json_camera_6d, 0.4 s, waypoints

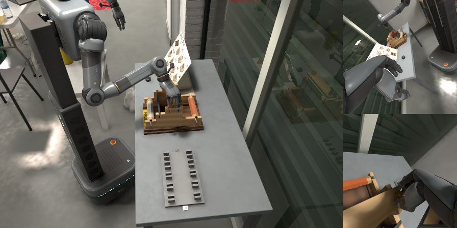R 13 -59 1340, 0 71 70, 63 54 -56, 18, tips 14 29 123, 25 65 124, 6 62 124, -14 43 56. L -384 -655 1895, 11 72 68, -49 -55 67, 52, tips 17 -12 124, 27 -81 125, 6 -81 125, -13 -40 66. Base. Camera 1105, 0 -71 -70
{"right": {"position": [0.013, -0.059, 1.340], "rotation": [0.779, -0.442, 0.444, 0.626, 0.544, -0.558], "gripper": 0.018, "thumb": [0.014, 0.029, 0.123], "index": [0.025, 0.065, 0.124], "middle": [0.006, 0.062, 0.124], "ring": [-0.014, 0.043, 0.056]}, "left": {"position": [-0.384, -0.655, 1.895], "rotation": [-0.862, 0.413, -0.293, -0.493, -0.554, 0.671], "gripper": 0.052, "thumb": [0.017, -0.012, 0.124], "index": [0.027, -0.081, 0.125], "middle": [0.006, -0.081, 0.125], "ring": [-0.013, -0.040, 0.066]}, "base": [0.000, 0.000, 0.000]}

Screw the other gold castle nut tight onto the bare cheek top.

{"right": {"position": [0.014, -0.059, 1.340], "rotation": [0.687, -0.512, 0.516, 0.726, 0.479, -0.493], "gripper": 0.024, "thumb": [0.014, 0.026, 0.123], "index": [0.025, 0.068, 0.124], "middle": [0.006, 0.067, 0.124], "ring": [-0.013, 0.042, 0.057]}, "left": {"position": [-0.384, -0.655, 1.895], "rotation": [-0.862, 0.412, -0.294, -0.493, -0.554, 0.671], "gripper": 0.052, "thumb": [0.017, -0.013, 0.124], "index": [0.027, -0.081, 0.125], "middle": [0.006, -0.081, 0.125], "ring": [-0.013, -0.040, 0.066]}, "base": [0.000, 0.000, 0.000]}
